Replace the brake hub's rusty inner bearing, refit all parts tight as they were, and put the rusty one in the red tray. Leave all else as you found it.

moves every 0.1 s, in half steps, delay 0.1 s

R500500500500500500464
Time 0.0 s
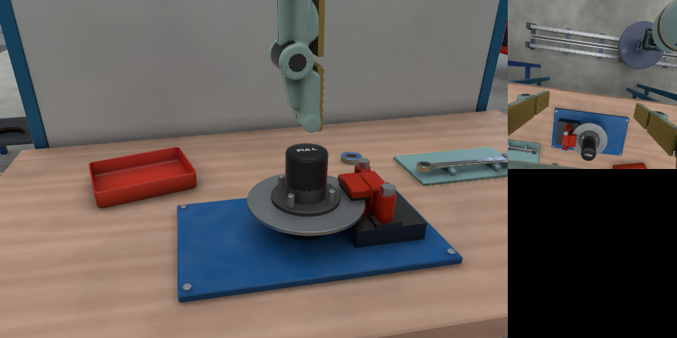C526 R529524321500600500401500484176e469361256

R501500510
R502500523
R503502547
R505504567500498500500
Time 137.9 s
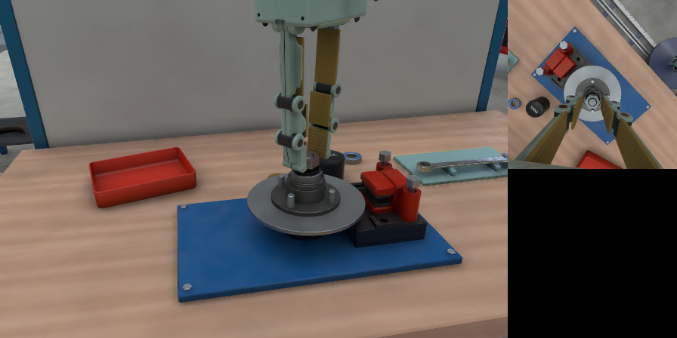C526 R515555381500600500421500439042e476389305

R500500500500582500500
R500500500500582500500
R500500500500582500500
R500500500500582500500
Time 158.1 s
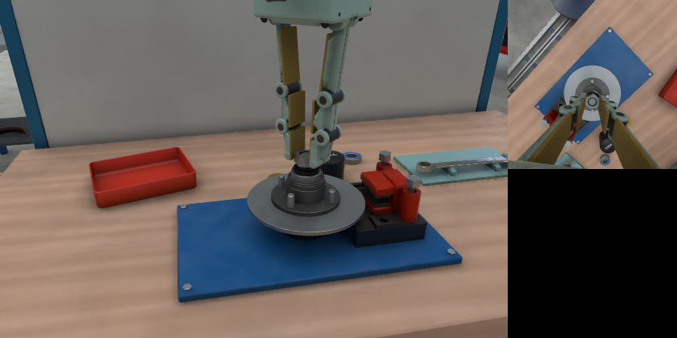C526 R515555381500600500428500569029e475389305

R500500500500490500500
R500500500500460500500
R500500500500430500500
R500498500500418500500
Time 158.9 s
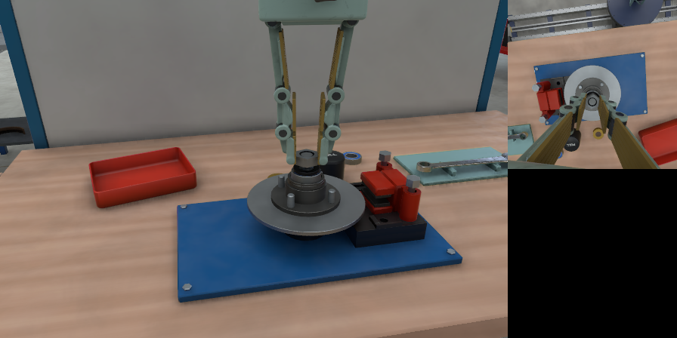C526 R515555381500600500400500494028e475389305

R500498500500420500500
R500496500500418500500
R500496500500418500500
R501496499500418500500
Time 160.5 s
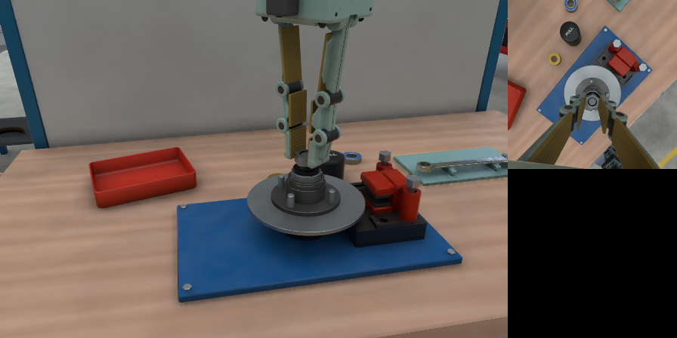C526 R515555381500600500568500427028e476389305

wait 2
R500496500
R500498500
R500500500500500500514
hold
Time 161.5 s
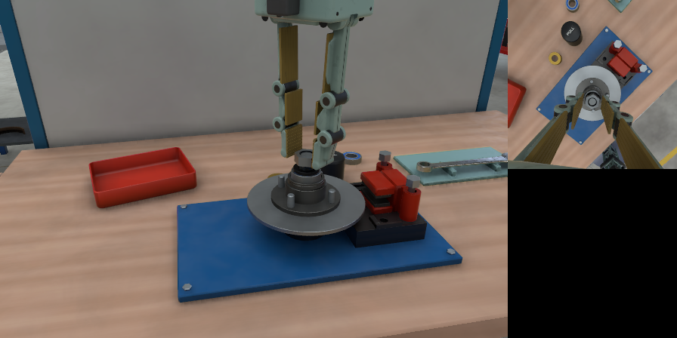C526 R515555381500600500568500427042e476389305

R500500500500564500500
R500502500500578500500
R500500500500580500500
R500500500500580500500
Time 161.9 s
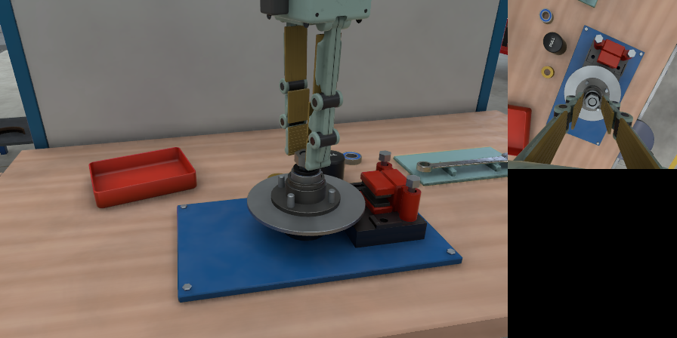C526 R515555381500600500527500404042e476389305

R500500500500580500500
R500500500500580500500
R500500500500580500500
R500500500500580500500
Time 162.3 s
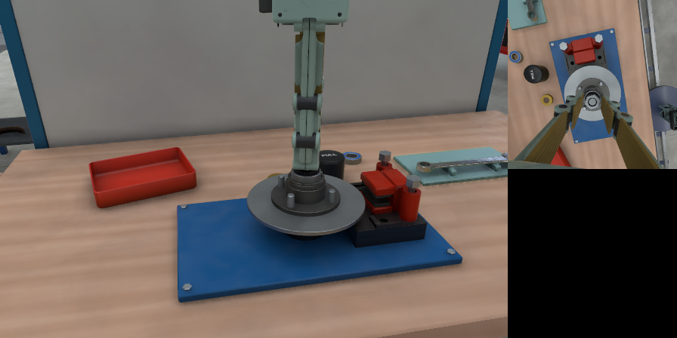C526 R515555381500600500468500405042e475389305

R500500500500580500500
R500500500499580501500
R500500500499580501500
R500500500500580500500
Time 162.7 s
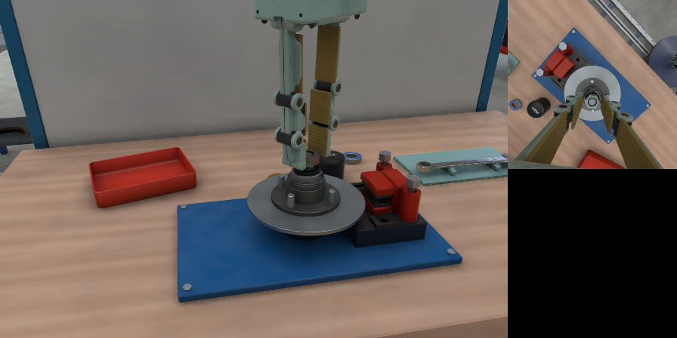C526 R515555381500600500420500440042e476389305

R500500500500580500500
R500500500500580500500
R500502500500580500500
R499498499500580500500
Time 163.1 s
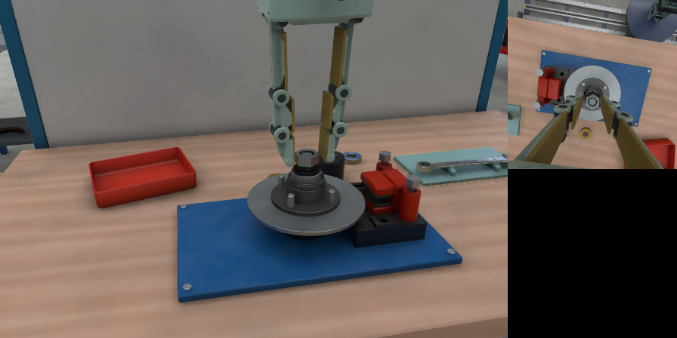C526 R515555381500600500400500497042e476389305

R500498500500580500500
R500500500500580500500
R500502500500580500500
R500500500500570500500
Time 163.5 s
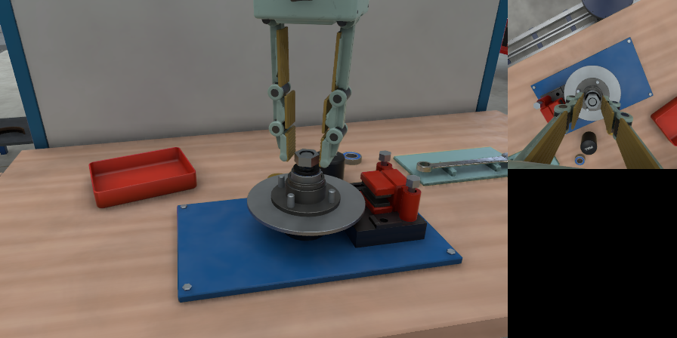C526 R515555381500600500416500554042e475389305

R500500500500540500500
hold
hold
hold
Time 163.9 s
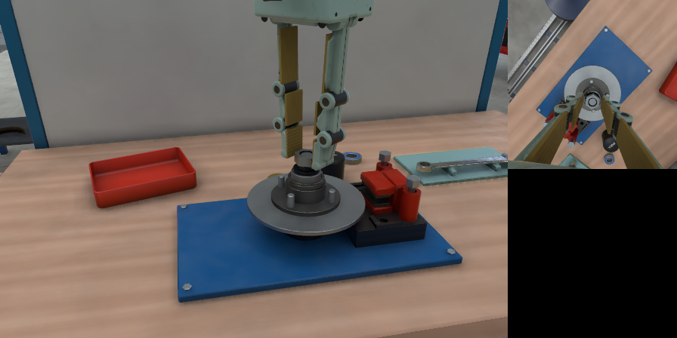C526 R515555381500600500432500574042e475389305

R500500500500498500460
R501500501500500500460
R501500501500500500460
R500500500
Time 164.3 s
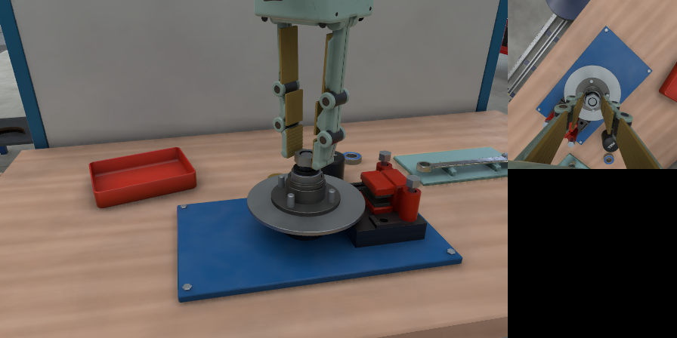C526 R515555381500600500432500573030e475389305

R499500499500500500469
hold
hold
hold
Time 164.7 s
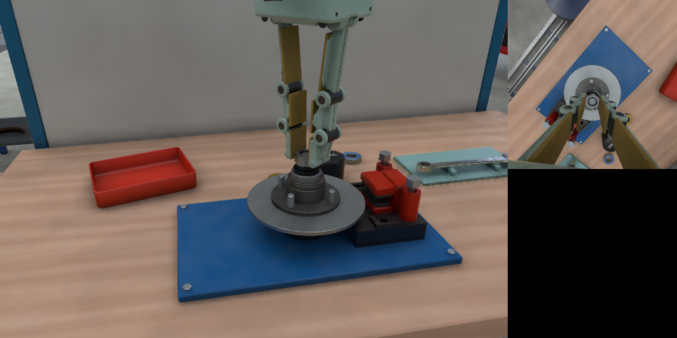C526 R515555381500600500432500573028e475389305

R499500499500490500500
R499500499500458500500
R500498500500430500500
R500498500499420501500
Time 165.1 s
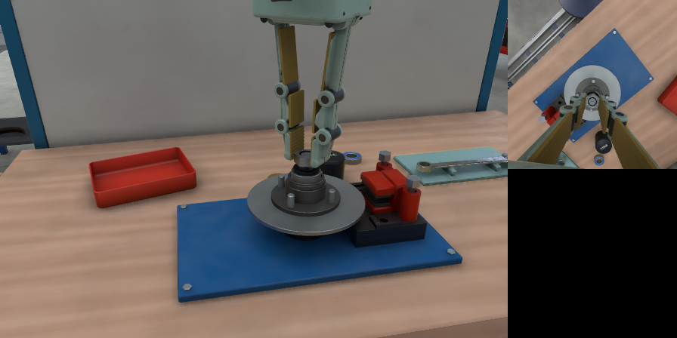C526 R515555381500600500414500551028e475389305

R500498500499418501500
R500500500500418500500
R501500499501418499500
R499498499500418500500
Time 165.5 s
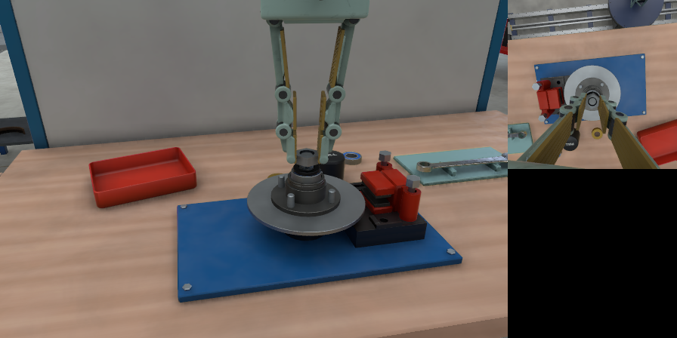C526 R515554381500600500400500492028e475389305

R499498499500418500500
R500498500500418500500
R501500499500418500500
R501500499499418499500
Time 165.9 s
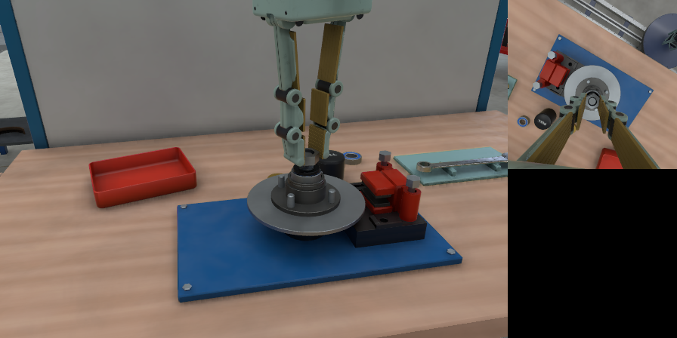C526 R515554381500600500423500436028e475389304

R501498499499418499500
R501498499500418500500
R500498500500420500500
R500500500500420500500
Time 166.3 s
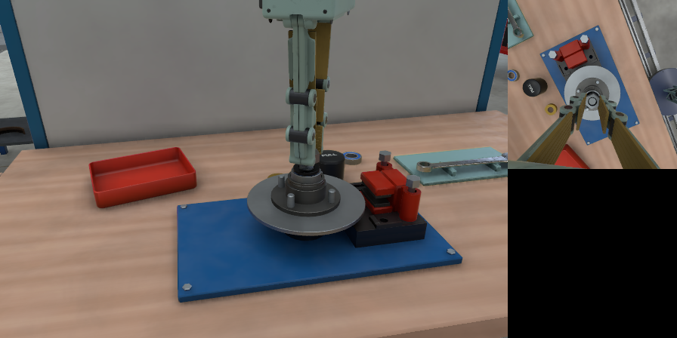C526 R515554381500600500474500403028e475389304

R500498500500418500500
R501500499500418500500
R500498500500418500500
R500498500501418499500
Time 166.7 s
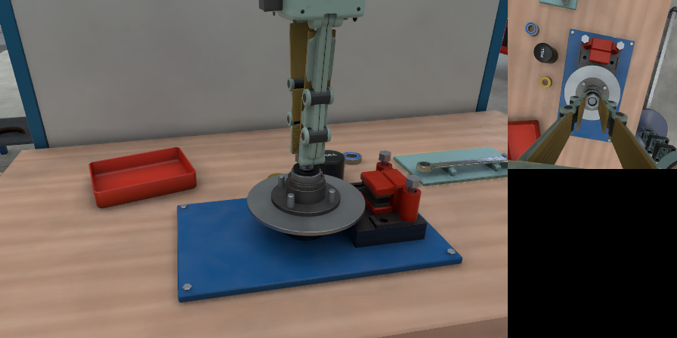C526 R515554381500600500535500406028e475389304

R500498500501428499500
R500500500500460500500
hold
hold
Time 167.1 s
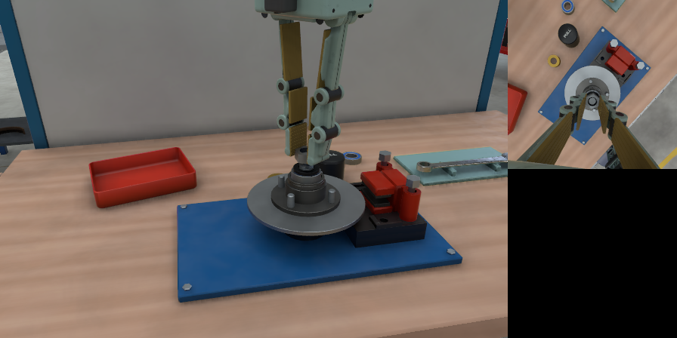C526 R515554381500600500564500423028e475388304

hold
R500482500
R498464504
R487460521500504500500
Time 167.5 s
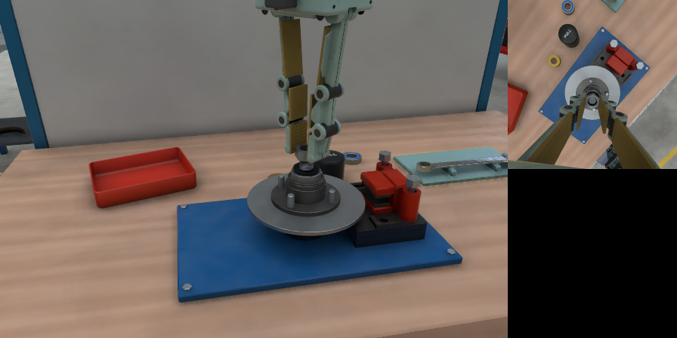C526 R515550381500600501564500423028e474387303

R473472544500510500500
R457486568499514499500
R445494584499514499500
R439504593500512500500
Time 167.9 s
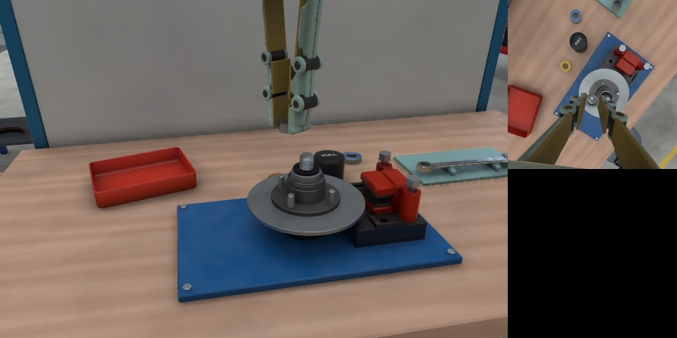C526 R506546394501600499557499418028e469390309

R442514590503512500500
R448534582504514502500
R454558573504514502500
R463584557504512502500
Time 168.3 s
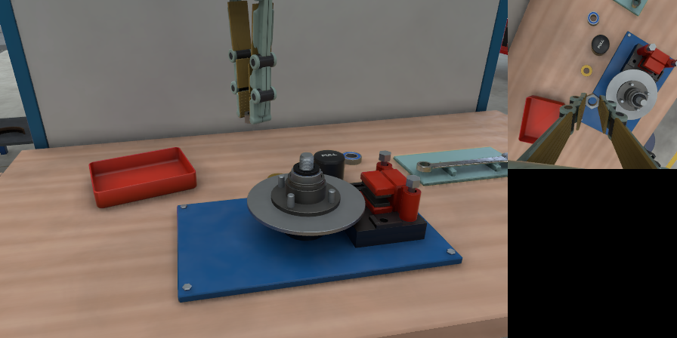C526 R494553412501600498548498412028e464400322

R473596539504512502500
R485602525506514500500
R491602514506514500500
R497586506506512500500
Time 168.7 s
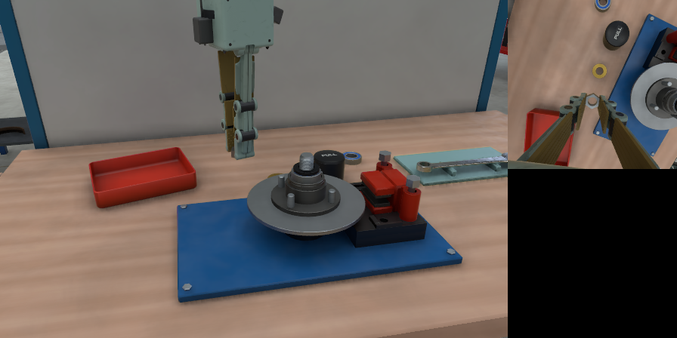C526 R490574419500600499539499408028e464413334

R500564500503512500500
R501540499
R500526500
R501514499
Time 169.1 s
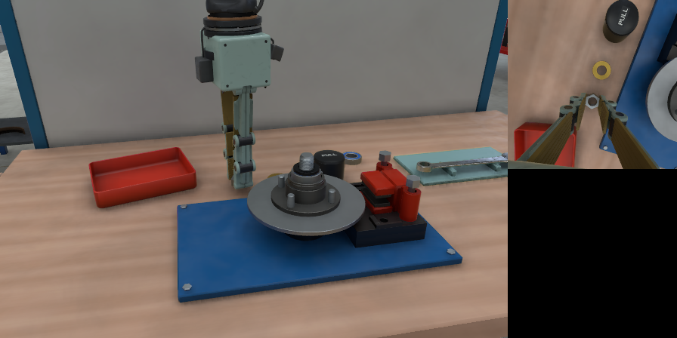C526 R490584419500600500534500406028e465418337

R501510499
hold
hold
R500502500500500500517
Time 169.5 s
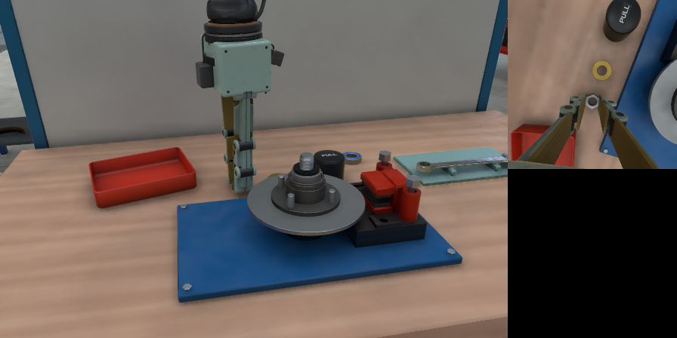C526 R490585419500600500534500406028e465419338

hold
hold
hold
R500496500
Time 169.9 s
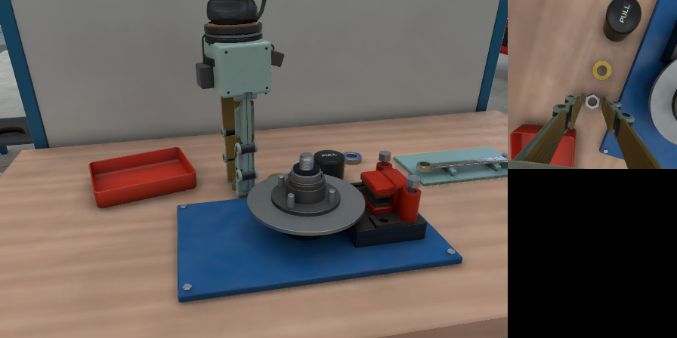C526 R490585419500600500534500406045e465419338

R500476500
R500454500500500500512
R500436497
R502430496
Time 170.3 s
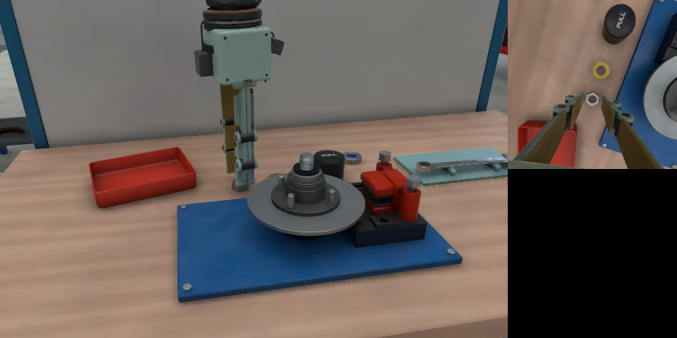C526 R490577419500600500534500406046e464414334

R506418492
R510408485
R518406472
R527414461
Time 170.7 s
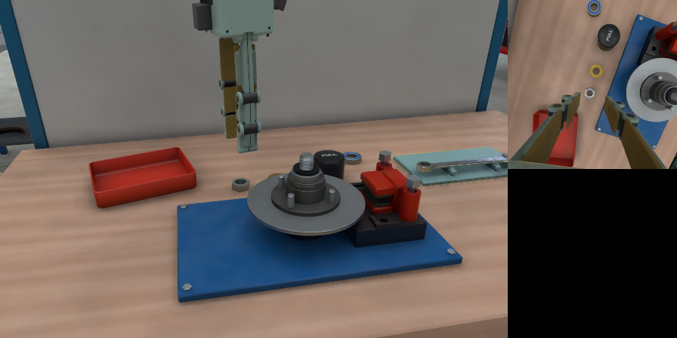C526 R492558415501600501534501406057e463402325

R537432443
R545450431
R552472421
R555490418
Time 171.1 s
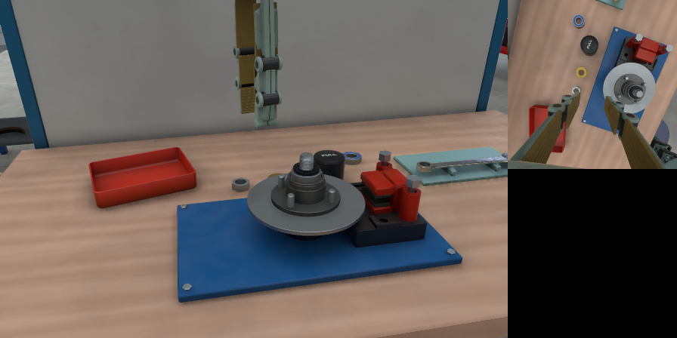C526 R501547401500600501534501406057e467392312

R557500417
R554504420
R545512431
R534526449
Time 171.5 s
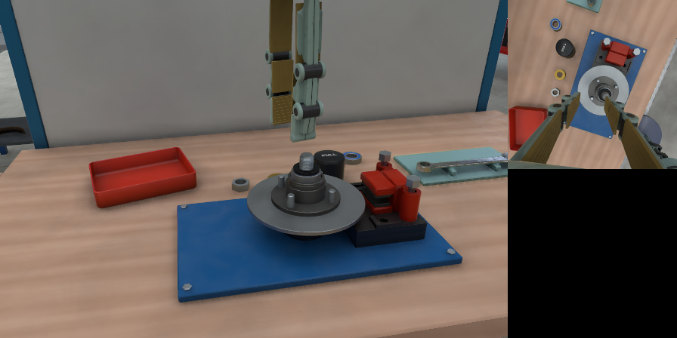C526 R512548385499600501534501406057e473387303

R518546472
R506560492
R500556500
R500536500
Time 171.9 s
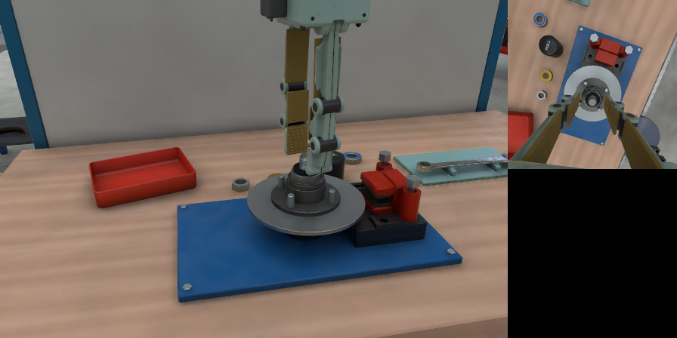C526 R515559381499600500534500406057e477391307

R500512500
R499504501
hold
hold
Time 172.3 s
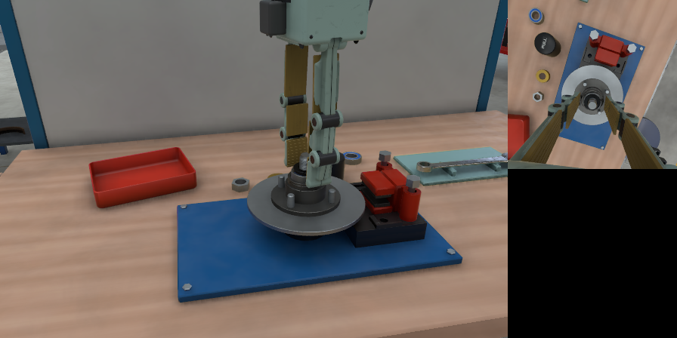C526 R515560381500600500534500406057e477392308

R500500500500500500480
hold
hold
hold
R500498500
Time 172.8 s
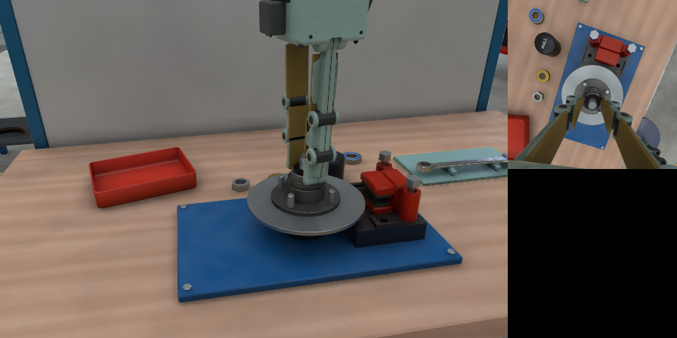C526 R515560381500600500534500406040e477392308

R500486500
R500468500500500500496
R500444500
R498430504
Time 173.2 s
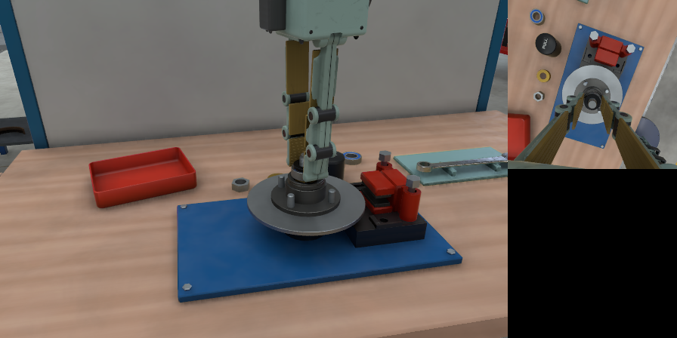C526 R515556381500600500534500406040e475389305

R485440525
R470452553
R461482569
R458500575
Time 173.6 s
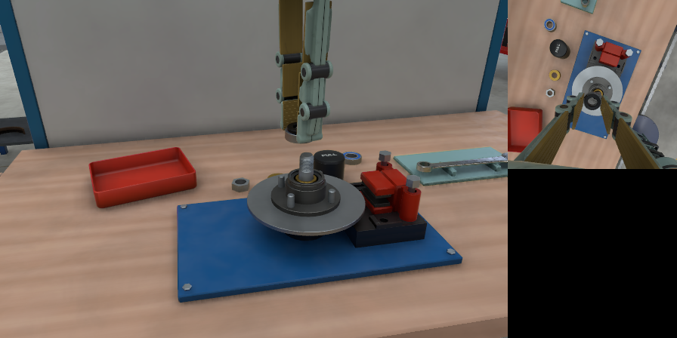C526 R511545388500600500534500406040e470388306

R455508578
R454504576
R456500576
R456502576
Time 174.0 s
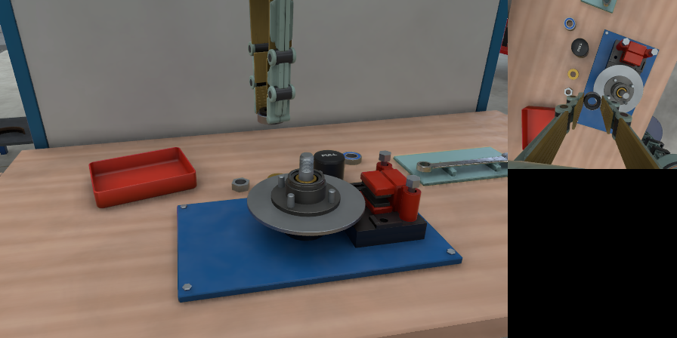C526 R501545404500600498534498406040e466395316

R458508575
R458518575
R459530571
R462544565
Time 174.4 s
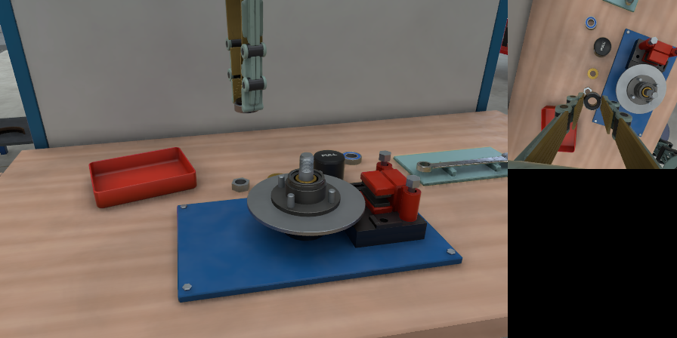C526 R492548421500600498534498406040e461404327

R468558557
R474570546
R480578535
R485580525
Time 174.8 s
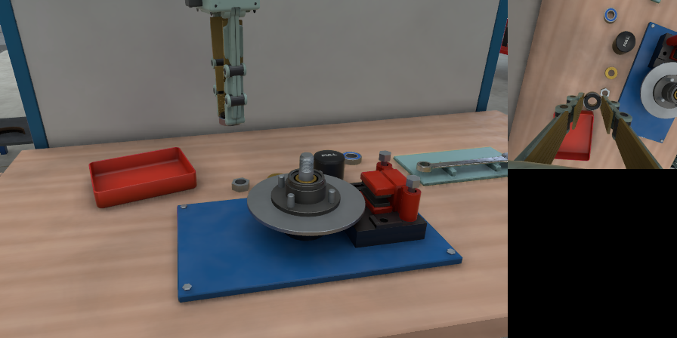C526 R485561432500600498534498406040e459416337

R490580515
R495576510
R500564503
R500548500
